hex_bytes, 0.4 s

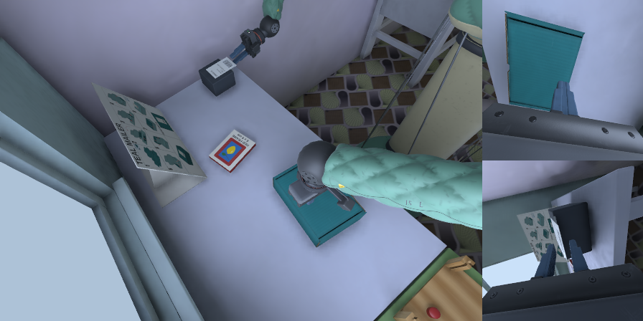R -123 759 943, -78 24 -58, 19 97 15, 26. L 102 676 248, 1 100 0, -87 1 -50, 0. Base. Camera 839, -11 87 49, 99 12 0

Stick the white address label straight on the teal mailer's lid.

7FD7C58B07FF7F9805D948017FB7FC800800800FFF800800800
